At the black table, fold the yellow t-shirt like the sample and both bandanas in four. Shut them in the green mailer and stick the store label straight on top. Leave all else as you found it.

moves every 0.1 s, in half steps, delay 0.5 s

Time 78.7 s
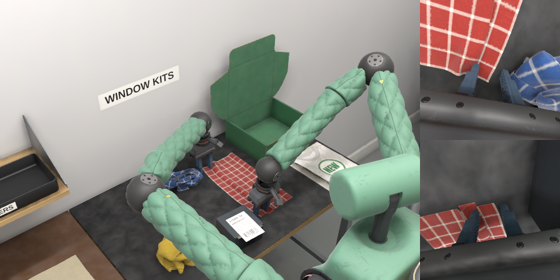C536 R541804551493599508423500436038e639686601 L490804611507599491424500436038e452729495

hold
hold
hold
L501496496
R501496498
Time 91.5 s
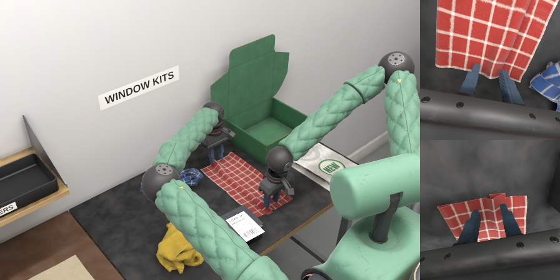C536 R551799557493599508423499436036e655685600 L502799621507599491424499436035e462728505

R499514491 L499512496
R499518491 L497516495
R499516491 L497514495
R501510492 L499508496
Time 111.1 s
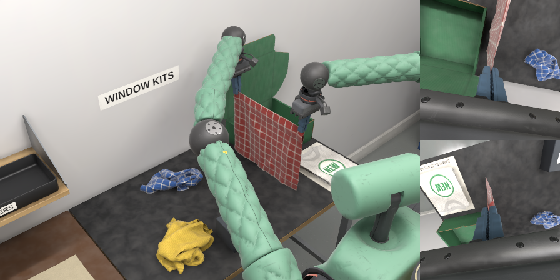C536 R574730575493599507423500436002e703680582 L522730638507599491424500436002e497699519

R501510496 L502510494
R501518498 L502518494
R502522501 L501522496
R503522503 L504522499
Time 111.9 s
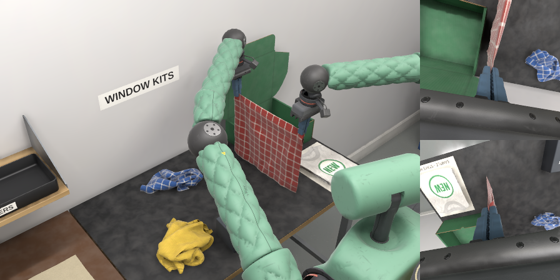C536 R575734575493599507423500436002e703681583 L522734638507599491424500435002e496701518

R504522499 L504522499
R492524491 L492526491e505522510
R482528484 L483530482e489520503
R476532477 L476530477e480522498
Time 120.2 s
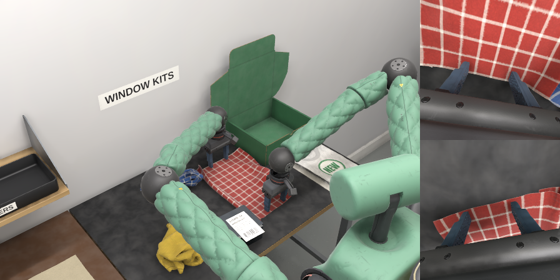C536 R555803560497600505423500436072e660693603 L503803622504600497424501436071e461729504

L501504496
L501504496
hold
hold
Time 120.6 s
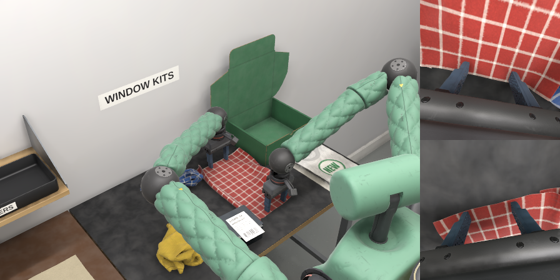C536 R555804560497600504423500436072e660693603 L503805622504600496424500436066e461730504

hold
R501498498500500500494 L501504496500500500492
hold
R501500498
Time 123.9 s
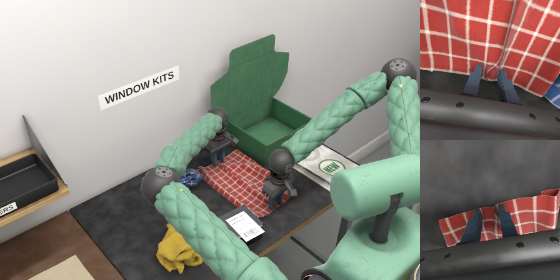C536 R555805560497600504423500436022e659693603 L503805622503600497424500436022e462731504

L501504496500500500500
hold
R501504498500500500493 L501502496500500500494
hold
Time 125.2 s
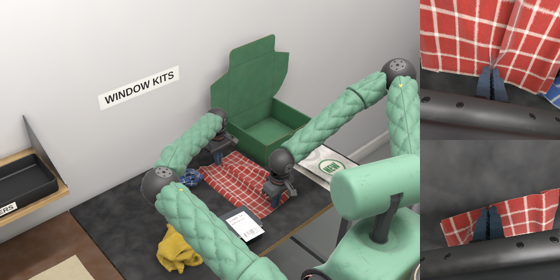C536 R555805559497600504424500436003e659693603 L503805622503600497424500435003e461731504

hold
R501504498
L499502497
R501502498
L501504498
hold
hold
R501504498
hold
hold
R501502498
hold
hold
R501504498
L501502496
hold
R501502498
L499504497
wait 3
R501504498
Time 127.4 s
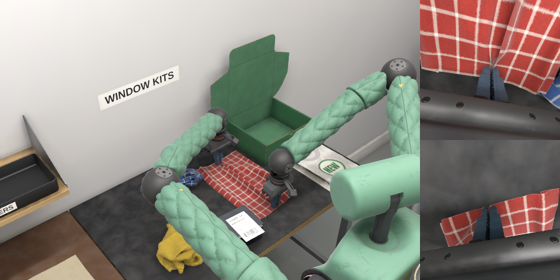C536 R555805559496600504424500436003e659693603 L503805622503600497424500435003e461731504

L501502498
hold
R501502498 L501504498
hold
hold
R501504498
hold
hold
R501502498
hold
hold
L499502496
R501504498
hold
R501502498 L501504498
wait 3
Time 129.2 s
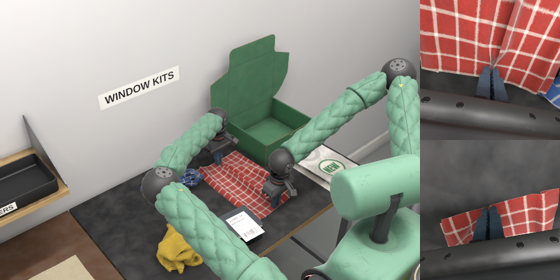C536 R555805560496600504424500436003e659693603 L503805622503600497424500435003e461731504

R501504498
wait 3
R501502498
hold
hold
R501494498 L499494497
R501484496 L499484497
R501468496502500501495 L501468498
R502454494 L501452496
R502448494 L501444496
R502446494e515490494 L499444497e514484509
R501440498e519490494 L500438500e515478511
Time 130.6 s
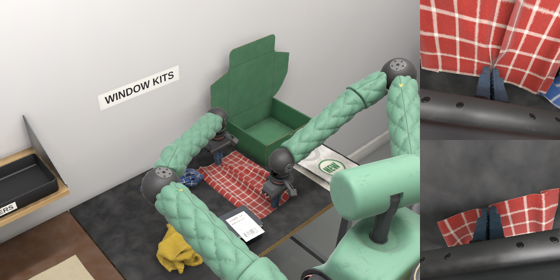C536 R555804560497600504424500436003e660692603 L503804622503600496424500435003e461731504

R503434499e522486490 L502430501e518476510
R506426502e528482486 L506424502e519478513
R508422503e530484487 L506420502e525476513
R508422503e530486487 L508422503e525478514
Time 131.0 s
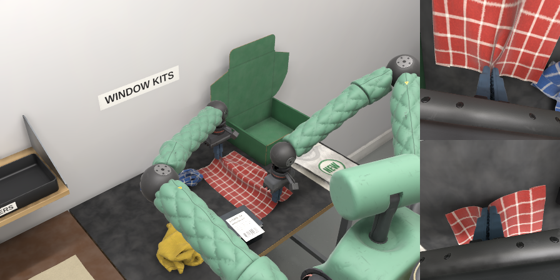C536 R555794559496600505424500436002e663688600 L503794622503600497424500435003e461726503

R509428503e527490488 L507430504e526482517
R511438506e524496491 L508440507e530486518
R512450508 L512450508e530490523
R516462514 L517462512e534496526
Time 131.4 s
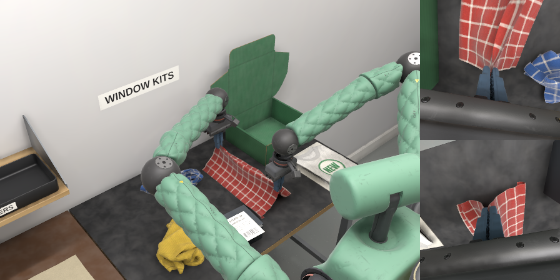C536 R556778560496600505424500436002e670683597 L504777623503600497424500436003e463718503

R523468518 L524466516
R532472525 L530472523
R539476530 L537474529
R545480536e556536497 L546478534
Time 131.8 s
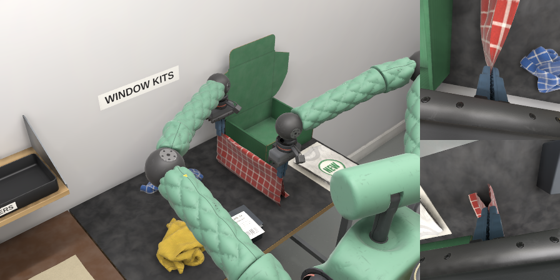C536 R559766562496600505424500436002e677681594 L506766625503600497424500435003e467712505

R548484539e556544497 L549484537
R542488533 L540490532500500500500
R530492523 L529494522
R514494509 L514494509
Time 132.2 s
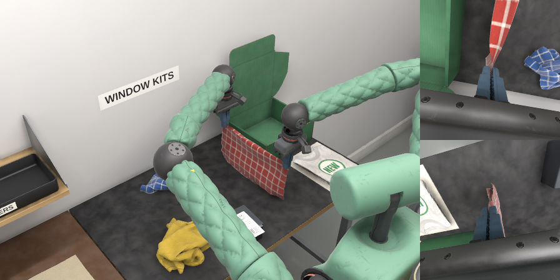C536 R565762567496600505424500436002e688683591 L512761630503600497424500435003e474710510

hold
R499498497501500498500
R499498497
hold
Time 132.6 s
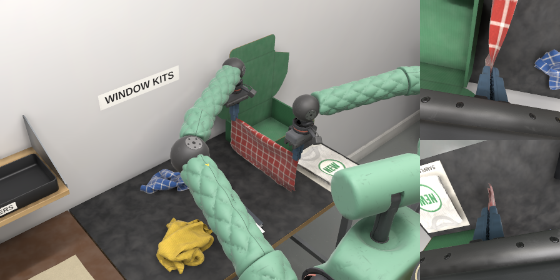C536 R574759575496600504424500436002e699690590 L521759637503600496424500435003e484711516

hold
hold
hold
hold
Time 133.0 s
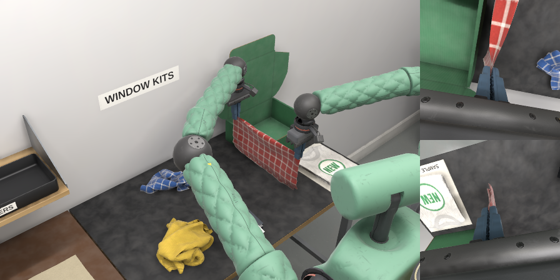C536 R574759575497600505423501436002e699690590 L521759637503600496424500435003e485711517

hold
hold
hold
hold
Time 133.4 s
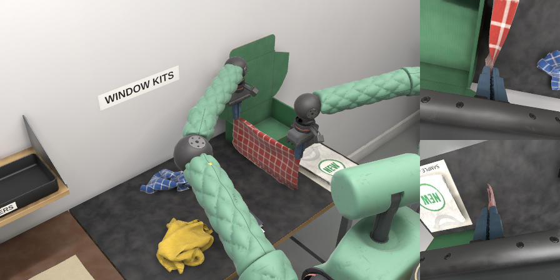C536 R574759575497600505423501436002e700690590 L521759637503600496424500435003e485711517

hold
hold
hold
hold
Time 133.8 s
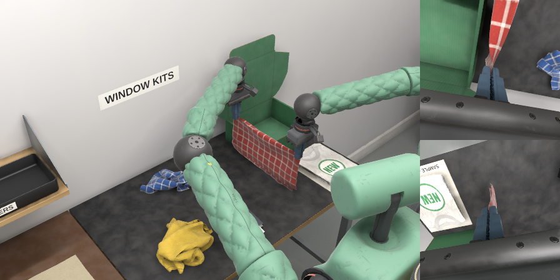C536 R574760575497600505423501436002e699690590 L521759637503600496424500435003e485711517

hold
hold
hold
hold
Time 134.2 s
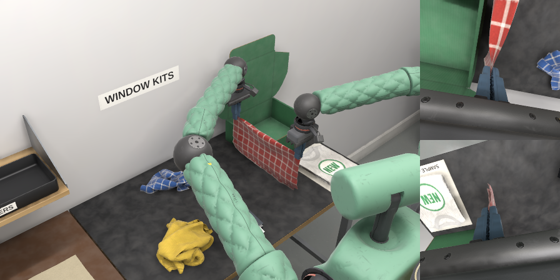C536 R574760575497600505423501436002e699690590 L521759637503600496424500435003e485711517

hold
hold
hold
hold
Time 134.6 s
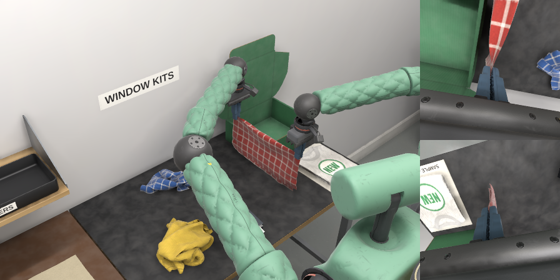C536 R574760575497600505423501436002e699690590 L521759637503600496424500435003e485711517

R491494489 L488496485e503504503
R479492480 L475494475
R466490468 L456488460
R458488461e446474510 L447486451
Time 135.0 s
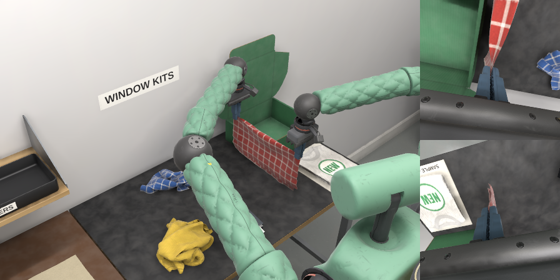C536 R574760575497600505423501436002e699690590 L521759637503600496424500435003e485711517

R456488460e444476511 L443488450
R459490463e444478509 L449490451
R461492464e445476507 L452492455
R461492464e445478507 L454492455
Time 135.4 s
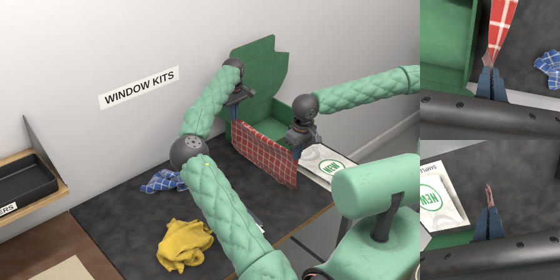C536 R569759571497600505424501436002e694686590 L515758632503600496424500435003e479709512

R463492467 L455494458
R463494467 L455494458
R465494467 L460496462e474506477
R466494468 L462494462
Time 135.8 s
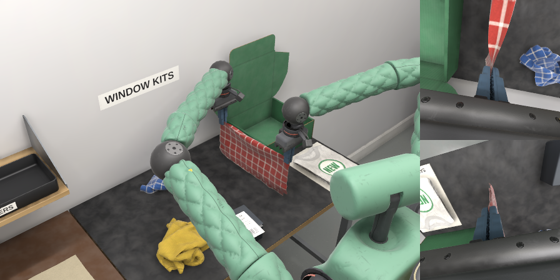C536 R562757564497600505423501436002e684679591 L505757624503600497424500435003e467708504

R470496471 L465496465
R470498471e452494505 L466496468
R468498470e448496506 L466498470
R468500468 L468500468
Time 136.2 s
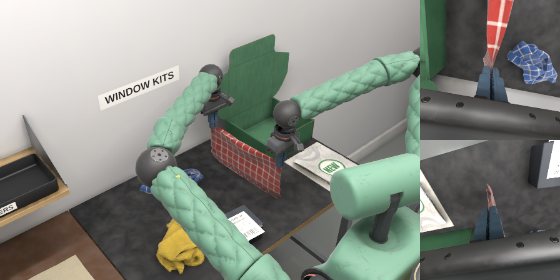C536 R553756557497600505424501436002e673673590 L495757615503600497424500435003e459707496

R468502468 L468502468
R471504472 L471502472
R478504478 L478504478e491510495
R486504485 L488506485e496508499
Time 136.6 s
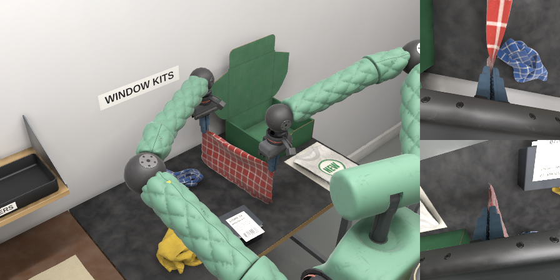C536 R546756552497600505423501436002e664670590 L488757609503600496424500435003e453707489

R496508494 L496508494
R506512502 L504512501
R514518509 L511518506
R519522513e511530518 L516522509
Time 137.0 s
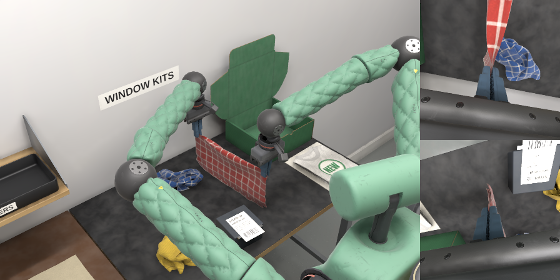C536 R541758547497600505423501436002e655666589 L483758604503600496424500435003e448708484

R520524515 L519524513
R522526516 L520524515
R522526518 L520524515
R522526516 L518524515
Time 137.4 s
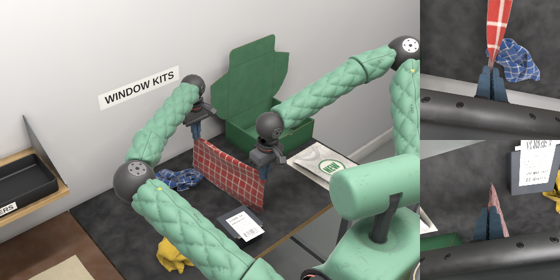C536 R542761548497600505423500436002e655667590 L483761605503600496424500435003e448709485

R524526516 L520528515
R524528516 L524528516e523520533
R525530519e519536519 L526530517
R525530519 L523528518
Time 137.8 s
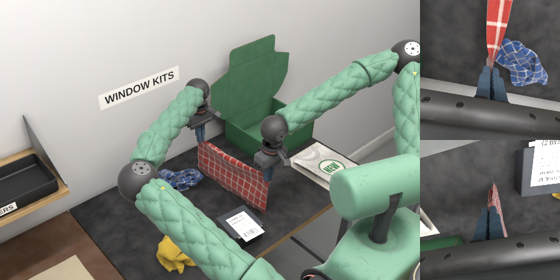C536 R546767552497600504423500436002e660672592 L487766609503600496424500435003e450712488

R525532519 L525532519
R527532520 L527532520
R527532520 L527532520
R527534521 L527532521
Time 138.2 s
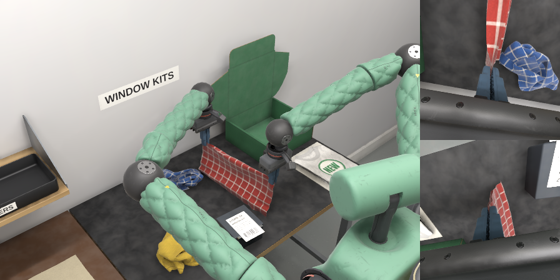C536 R551773556497600504424500436002e665677594 L492773612503600496424500435003e453714493

R529536522e527540515 L530534523
R530536523e528546516 L530536523
R532538523e530542512 L534538524
R532538525e528538509 L532538525
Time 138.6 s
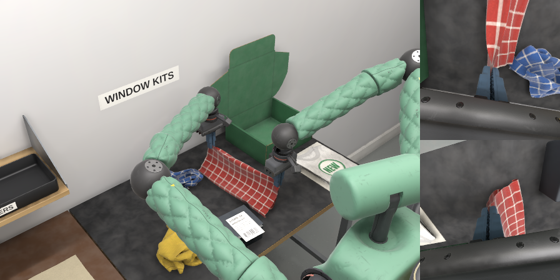C536 R557780561497600504423500436002e671682596 L498780617503600496424500435003e457719498

R532540525 L534540526
R534540526 L533540528e545536542
R527534520 L529534522e541532537
R520524515 L522524516e534528530
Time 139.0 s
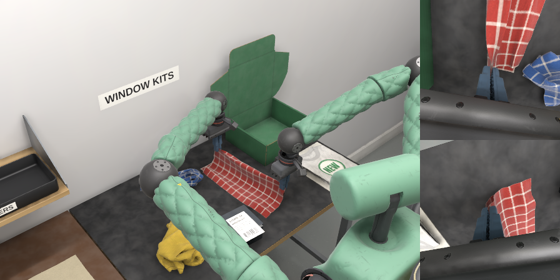C536 R563789566497600504423500436002e678689598 L504788623503600496424500435003e463723504

R511510506 L511512506e523524520
L502500501e516516514
Le513512511
hold
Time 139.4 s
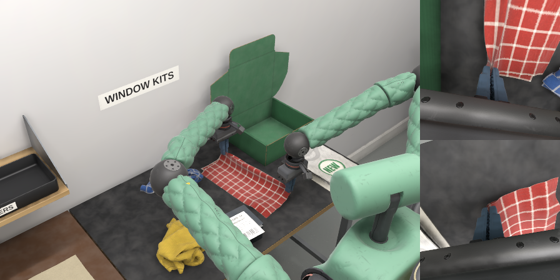C536 R570797571497600504424500436002e685696599 L511797628503600496424500435003e469728510

hold
R504498501500500500510 L504498499500500500509
R505496504500500500527 L506496502500500500526
R503492503 L506490500
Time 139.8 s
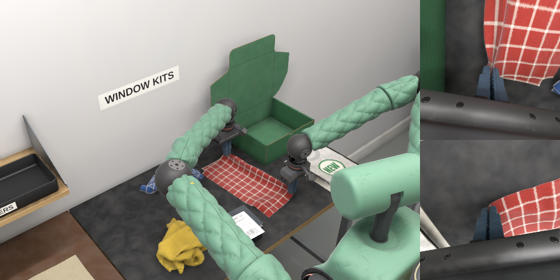C536 R571799572497600505424501436002e686697599 L512799629503600496424500435003e470729511

R498486499500500500512 L501480498500500500526
R490470492 L496458494
R484458486500500500504 L492442491500500500505
R479464480e476486503 L490450486
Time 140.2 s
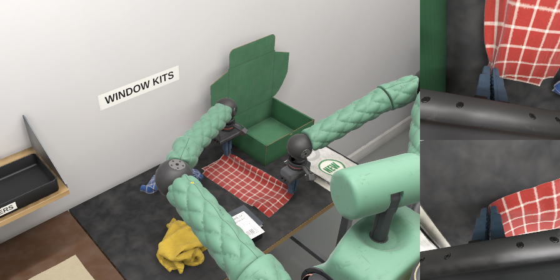C536 R572799573497600504423500436026e688698598 L513799630503600496424500435011e471729512

R475480479e466494508 L488470485500500500504
R471494478 L485484487e501498498
R468498477500500500504 L486488485500500500504
R465498472 L485490480
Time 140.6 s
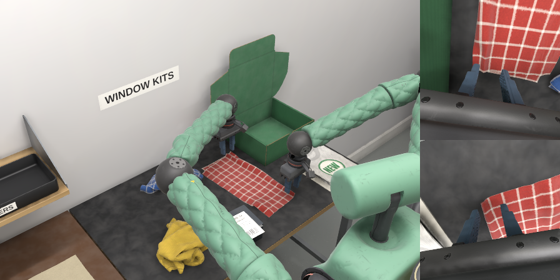C536 R570794572497600504423500436042e687695597 L512792630503600496424500435042e471726511

R463498467 L484490478500500500504
R458498463 L480492477
R454498462500500500503e427490510 L481494475501500498504
R448500460e421492510 L479494474
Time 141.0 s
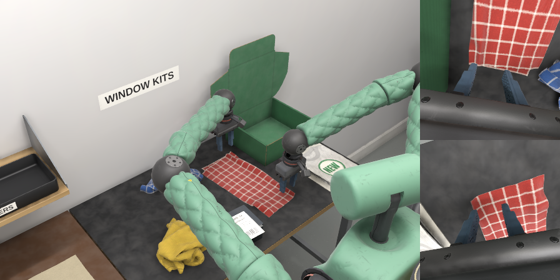C536 R564792568497600504424500436046e679691598 L509788627503600496424500435050e468723508

R451502458e422492506 L477494473500500500500
R458500463e431494505 L482494477
R468500470 L487496481
R482500484 L493496489
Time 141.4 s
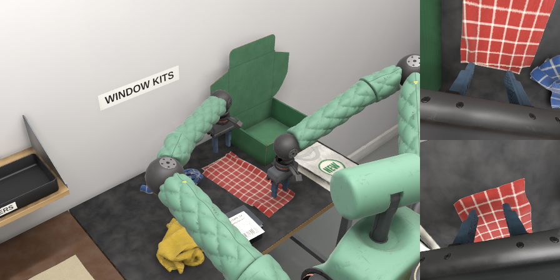C536 R555792561497600504423501436049e665686599 L505787622504600496424501435058e463723504

hold
hold
hold
R503490503502494501503 L501496485502508501500
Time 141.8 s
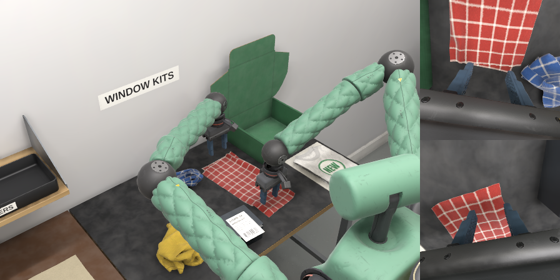C536 R547793555497600504423501436049e652683600 L502787619503600496424500436058e459722501

R506484508502484501504 L499494472502516501503
R509480518500474500500 L500492462504526501500e481502481
R513478525500466500500 L501492454504534501500e477500475
R513478530500464500500 L504494451504538501500
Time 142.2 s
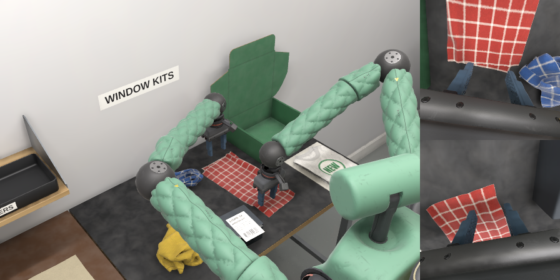C536 R546793554497600504424500436049e651683600 L502787619503600496424500435058e459722500

R511480529500464500504 L504496451504536501500
R508482532500462500500e533528509 L505496453504538499500
R508486534500462500500e530530510 L504496455504538499500
R506490534500464500500e523526508 L508496458502536501500
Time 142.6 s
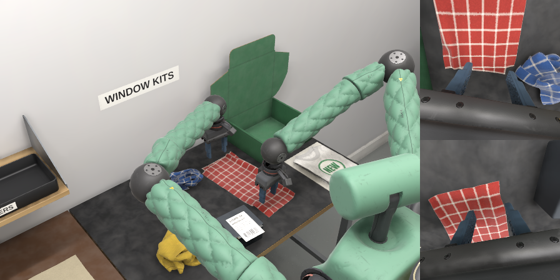C536 R548790558496600504436501424053e657684600 L502786612502600498414501450061e454720495

R504490533500464500504e518526508 L509496459502536501503
R504492531503462499500e513522506 L511496461504536501500
R502494532503462499500e508508503 L511496461504538501500
R499494534500464500500e504506501 L514496465504538501500
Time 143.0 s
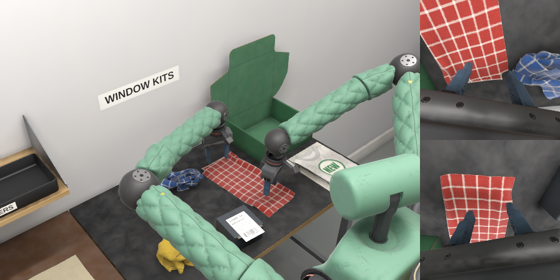C536 R550787565495600502458500409057e666688600 L502786603501600501403502475061e447720488

R498494533500464500503 L515496467504536501500
R497498535500464500500e499506504 L518498470504536501500
R497498535500464500500e492492497 L521500473503534499500
R494500536501462503500e494498500 L521502473503534499500
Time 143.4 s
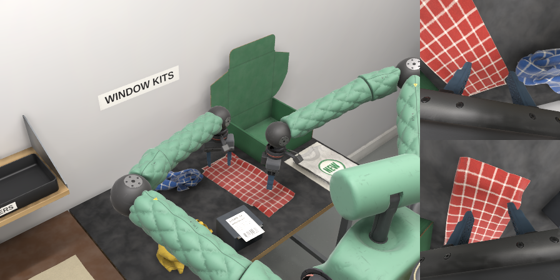C536 R551786573495600501484500401061e670691601 L505786595501600503400501501064e443721482

R492504535501462503500 L521506475503532499500
R490512537499462502500 L523510476503532499500
R489514541499462502500e480512510 L522516478501532498500e501518503
R486518544499462502500e473498506 L524520478500532500500
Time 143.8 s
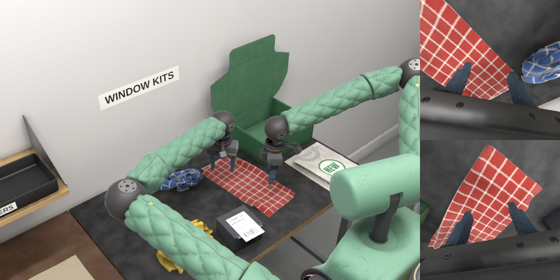C536 R550785580494600499511500401064e672691600 L508786589501600505404500527064e440721479

R484520541501464503500 L525520481503530499500
R482524542501464503500 L527524482503530499500
R480526542501464503500 L527526484501530498500
R482522534500470500500 L523520489500526500500
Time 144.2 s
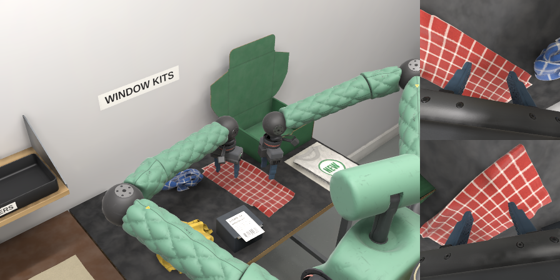C536 R549788589493600497538499407064e672693601 L513788584504600506413500549064e439724477

R488516523500478500500 L518514491503518499500
R494504511 L509506492503510499500
hold
R499496497502500501500 L501496498500500500500
